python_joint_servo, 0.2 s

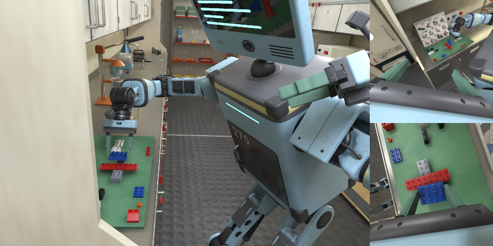R joints 90 63 -65 114 -91 72 -19, 489 -246 67, 18 40 -90, 91 -41 0, 63. L joints 52 85 52 140 -50 81 3, 252 262 417, 64 -59 -50, -77 -53 -36, 110. Torso joints 415. Base. Camera 619 610 551, -38 -84 -39, -92 39 5
right.servo_j([1.573, 1.098, -1.126, 1.987, -1.592, 1.260, -0.332])
right.gripper.move(0.063)
left.servo_j([0.900, 1.486, 0.900, 2.449, -0.877, 1.417, 0.051])
left.gripper.move(0.110)
torso.move(0.415)
base.move(0.000, 0.000, 0.000)

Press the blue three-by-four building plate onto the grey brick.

right.servo_j([1.550, 1.110, -1.128, 1.980, -1.570, 1.250, -0.421])
right.gripper.move(0.053)
